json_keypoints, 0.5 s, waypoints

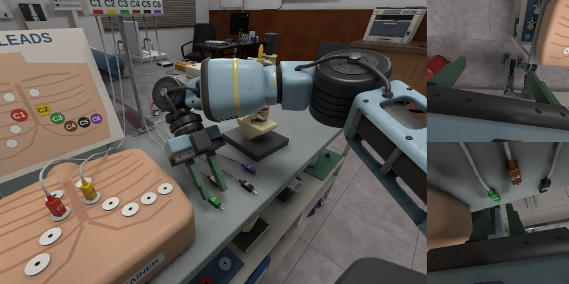R 464 -196 41, -71 -2 -70, 2 -100 0, 30. L 410 336 287, 0 0 -100, 0 -100 0, 110. Base. Head -32 33. Camera 230 -48 338, 70 -45 -55, -54 -84 0
{"right": {"points": [548.8, -194.1, 125.5, 463.1, -171.2, 41.0, 464.0, -221.0, 41.3]}, "left": {"points": [410.0, 335.7, 407.0, 410.1, 270.7, 287.0, 410.1, 400.7, 286.9]}, "base": [0.0, 0.0, 0.000], "head": [-0.566, 0.584]}

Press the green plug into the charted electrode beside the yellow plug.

{"right": {"points": [552.4, -192.6, 104.0, 466.7, -170.5, 19.2, 468.5, -220.3, 19.1]}, "left": {"points": [409.8, 335.7, 407.1, 409.9, 270.6, 287.1, 409.9, 400.6, 287.0]}, "base": [-0.1, -0.1, 0.000]}
